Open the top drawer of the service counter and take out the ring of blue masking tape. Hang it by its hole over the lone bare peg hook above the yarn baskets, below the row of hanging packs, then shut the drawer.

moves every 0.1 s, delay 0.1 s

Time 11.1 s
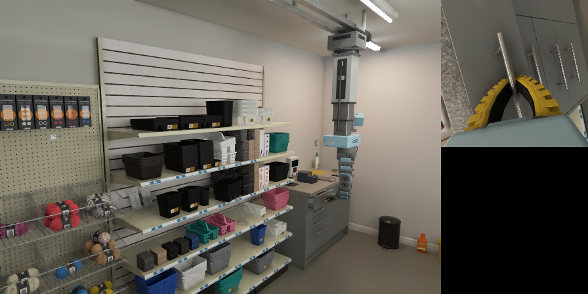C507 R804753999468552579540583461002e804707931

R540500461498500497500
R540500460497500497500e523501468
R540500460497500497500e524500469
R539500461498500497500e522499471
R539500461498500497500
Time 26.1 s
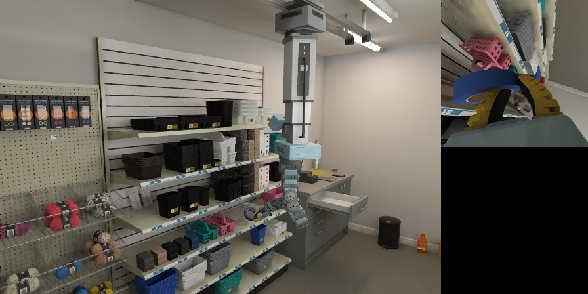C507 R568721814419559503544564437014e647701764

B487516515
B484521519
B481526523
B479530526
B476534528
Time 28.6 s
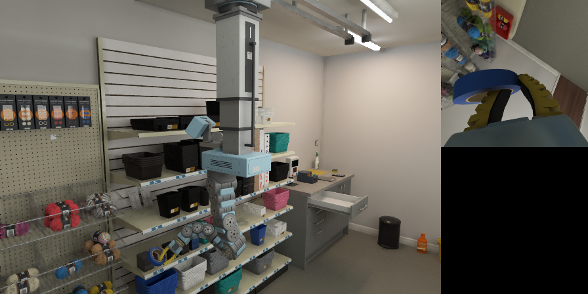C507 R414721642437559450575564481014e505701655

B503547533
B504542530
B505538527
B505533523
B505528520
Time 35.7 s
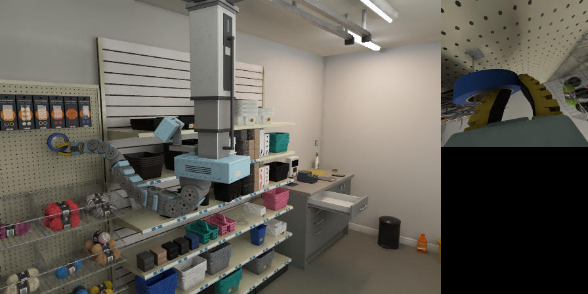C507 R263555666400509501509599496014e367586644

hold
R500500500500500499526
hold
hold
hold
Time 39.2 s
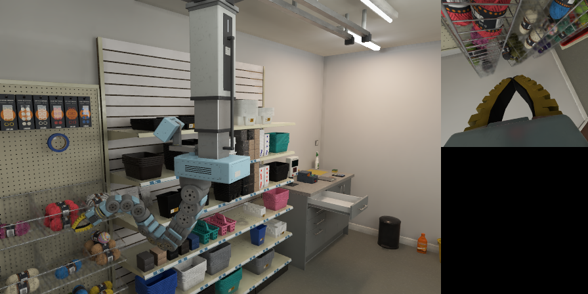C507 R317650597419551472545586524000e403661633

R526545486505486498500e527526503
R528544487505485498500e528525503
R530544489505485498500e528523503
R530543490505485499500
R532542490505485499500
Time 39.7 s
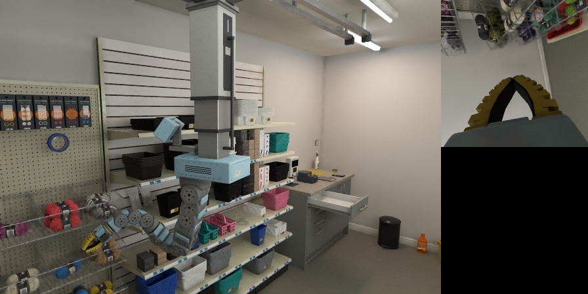C507 R332675590430557457539581544000e418675634

R533540491505485500500
R534540492505484500500
R535539493505484500500e529515502
R536539494505485500500e530514502
R537538495505485501500e529514500
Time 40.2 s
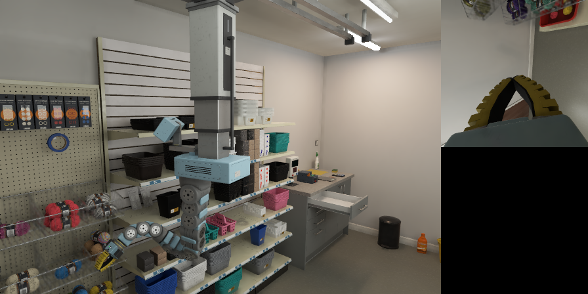C507 R351698585444561444522576561000e435686635

R535534495504485501500e527513498
R522521497503491500500e515506499
R507506499
R500500500
hold
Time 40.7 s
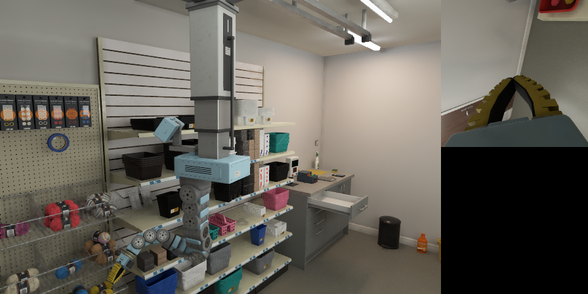C507 R365712583454564438509572568000e447691634

hold
B499497497
B498493492
B497488487
B496482482
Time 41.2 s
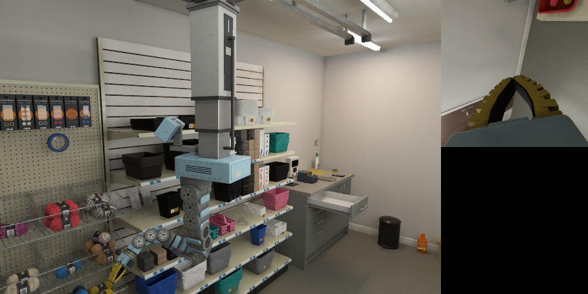C507 R366712586454564439510572568000e448691636

B496477476
B495472471
B494467466
B494462462
B495457458
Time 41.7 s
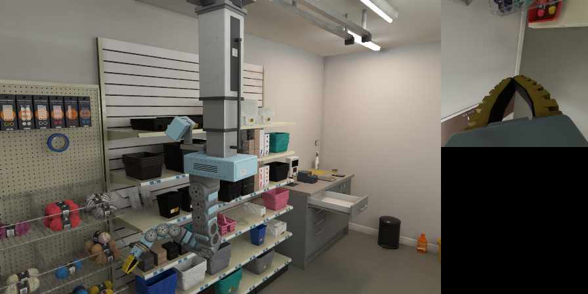C507 R377712609448564444517572567000e464691651

B496453454
B497448450
B499443446
B502439444
B505437442
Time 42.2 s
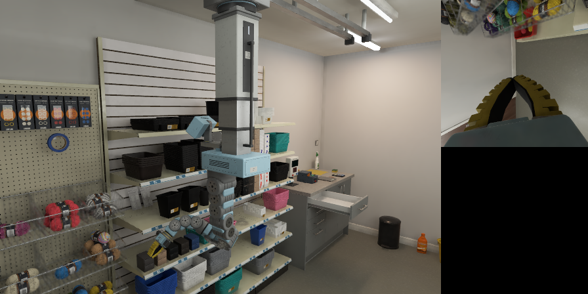C507 R402712652439564454529572563000e495691677

B507434439
B510432438
B515431437
B519431436
B521431436
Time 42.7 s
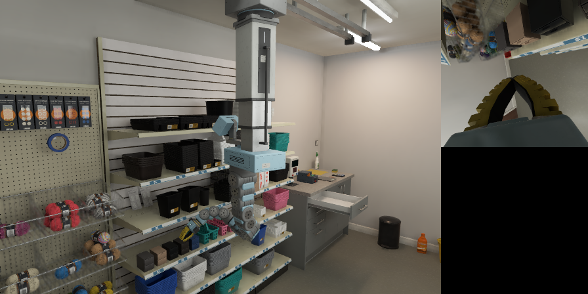C507 R441712708430564470543572554000e538691710

B524433436
B528436437
B531439439
B532442440
B532446442
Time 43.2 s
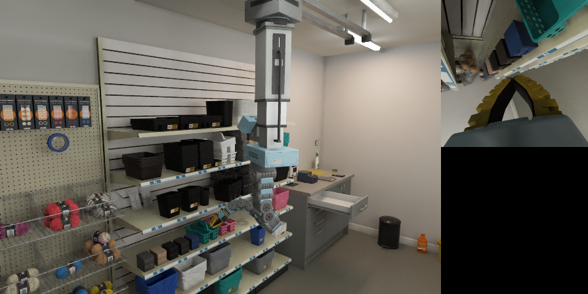C507 R489712761424564488554572542000e583691740

B533451445
B534456448
B533460451
B531465454
B529470458
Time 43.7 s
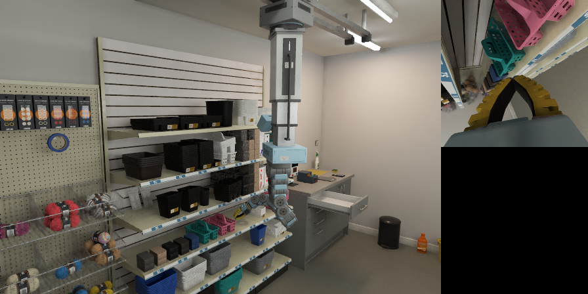C507 R534712802423564504562572530000e622691761

B526474463
B523478468
B520483473
B517487478
B513490483
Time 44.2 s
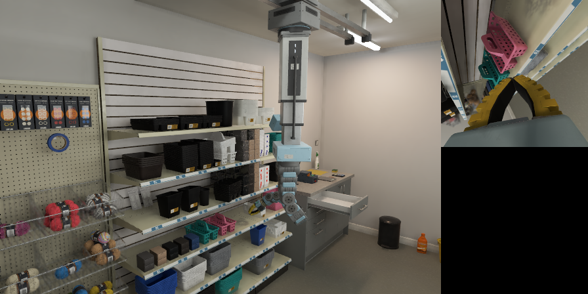C507 R564712824425564514566572521000e645691772

B508493488
B504496493
B502498497
B504498496
B508495491
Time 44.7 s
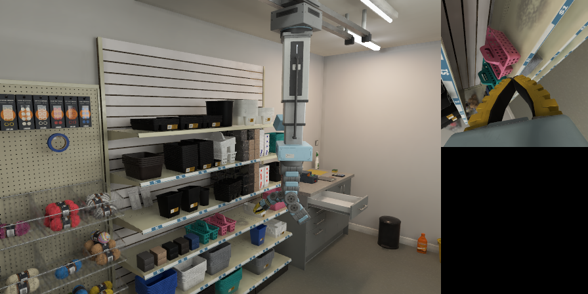C507 R573712830425564518567572518000e652691775

B512491485
B516488479
B521486474
B526483469
B530481465
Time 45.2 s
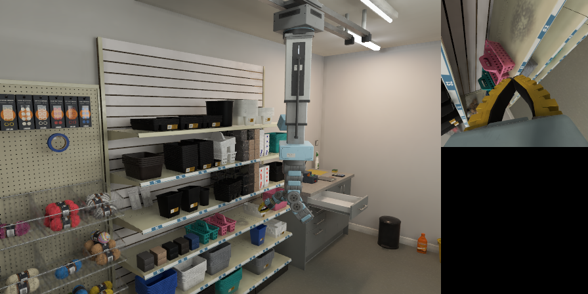C507 R587712839427564522568572514000e662691779

B535479461
B539478456
B544477452
B549477449
B554477446
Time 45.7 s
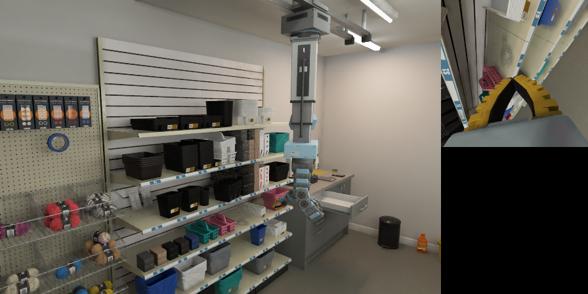C507 R624712860431564534569572503000e689691789

B558478444
B562479442
B565481439
B567484438
B569487437
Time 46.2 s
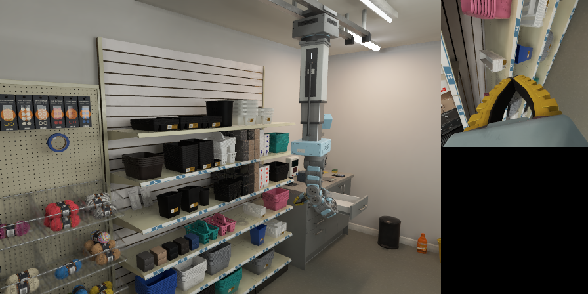C507 R678712887440564548568572488000e725691803

B571491437
B572494437
B571497437
B569501438
B567504440
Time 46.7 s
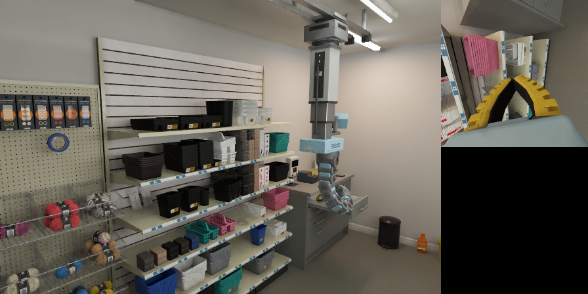C507 R737712909454564561563572472000e763691816

B564507442
B560510444
B556512446
B552513449
B548513453
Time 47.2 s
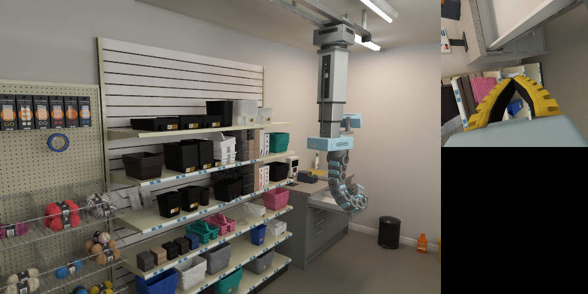C507 R788712922468564570555572459000e792691825

B543514458
B537515462
B532513465
B527511470
B521511475
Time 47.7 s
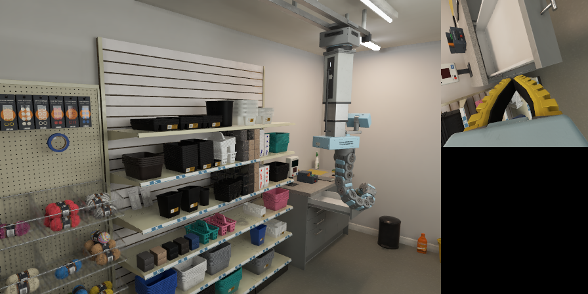C507 R822712926480564574548572450000e811691830

B517509481
B513506486
B507504491
B503502496
hold
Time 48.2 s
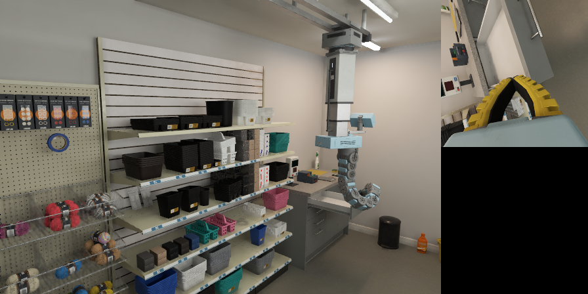C507 R835712927485564575544572447000e817691832

hold
hold
hold
hold
R508522500501498500500
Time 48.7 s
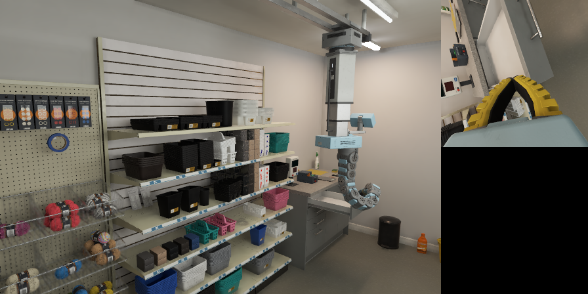C507 R835712927485564575544572447000e817691832

R515543500503497500500
R518551500503497500500
R520550502502498499500
R522548504501498499500
R521548505500498499500
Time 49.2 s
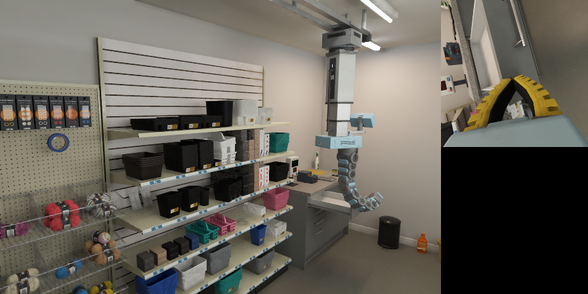C507 R844735928481560577547575453000e817700835

R519547508499498499500
R515544511497498499500
R503532515496499498500
R492518519496499498500e499501515
R483509519
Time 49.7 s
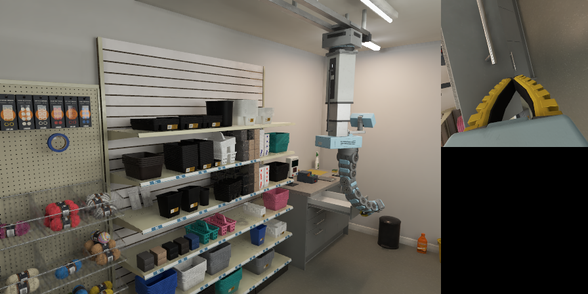C507 R850756935478562575549574454000e822707847

R482503519
R479501520
R479500521
R479499522
R476499525
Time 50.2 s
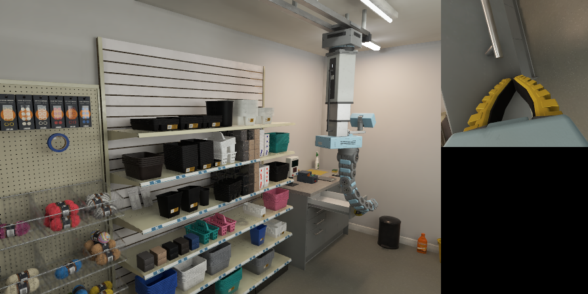C507 R840758944478564574550572452000e817709853

R474499527
R471499529
R466499534e485502519
R462499538e484502523
R460499540e481503526
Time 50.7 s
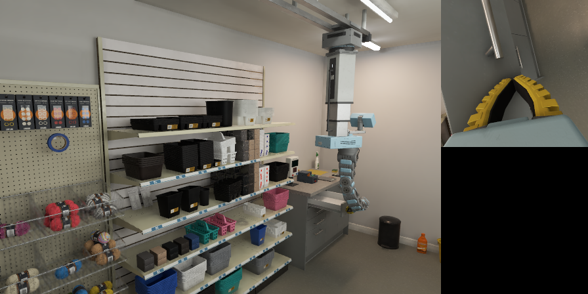C507 R824758960479564574550572452000e810710862

R460499540e480503528
R460499539e479502529
R459499539e479500530
R459499540
R459499540
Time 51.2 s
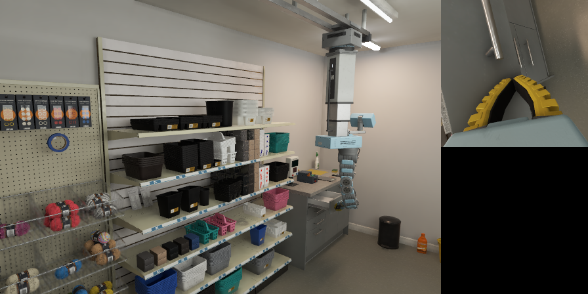C507 R803758980479564574550572452000e799711877

R459498540
R459498539
R459498539
R459499540
R460498539
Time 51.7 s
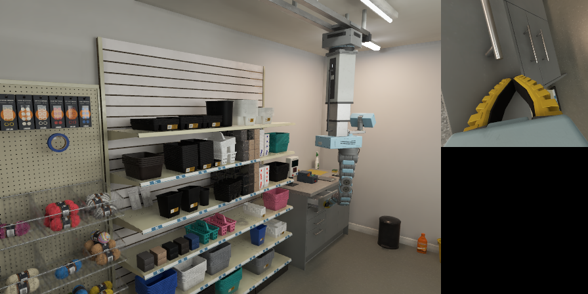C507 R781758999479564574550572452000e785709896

R460498538
R464498534
R468499530
R475498524
R481499518
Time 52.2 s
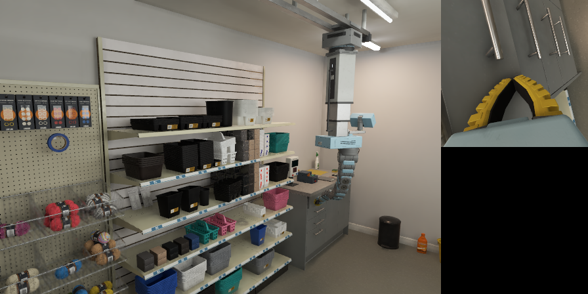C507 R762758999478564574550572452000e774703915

R489499510
hold
hold
R510494488
R520488475
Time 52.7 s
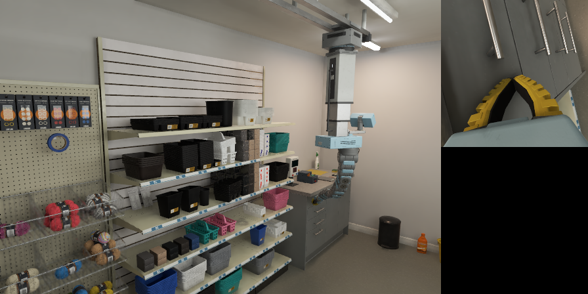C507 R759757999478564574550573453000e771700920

R527487465500500500540e517513463
R527481466500500500540e519510462
R526478465500500500540e517507463
R526478462500500500540e517505463
R523480467500500500540
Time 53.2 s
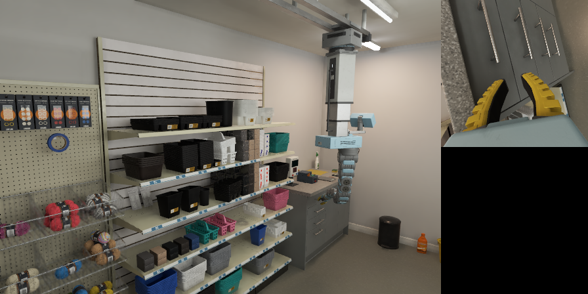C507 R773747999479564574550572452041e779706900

R513490482500499500540
R503498496500499501524
hold
hold
hold
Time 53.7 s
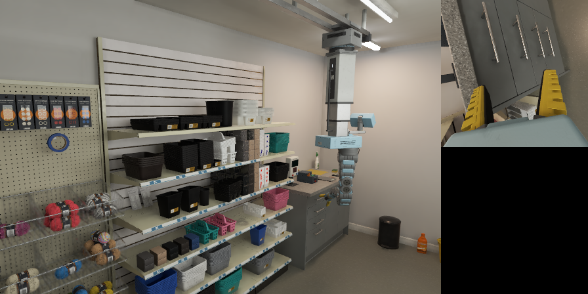C507 R778743997478563574550573453092e783707892

hold
hold
R500500500
hold
hold
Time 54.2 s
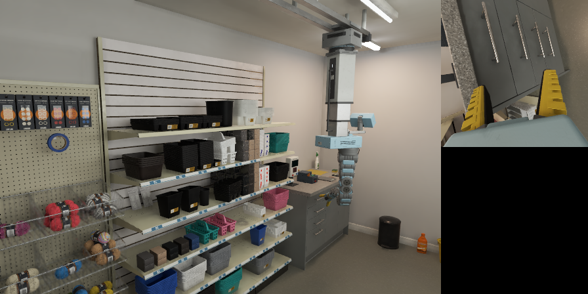C507 R778743997478563574550573453092e783707892

hold
hold
hold
hold
hold
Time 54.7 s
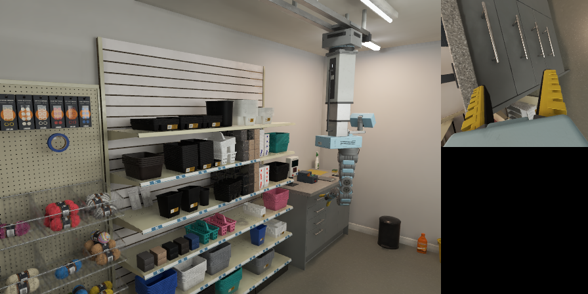C507 R778743997478564574550573453092e783707892

done
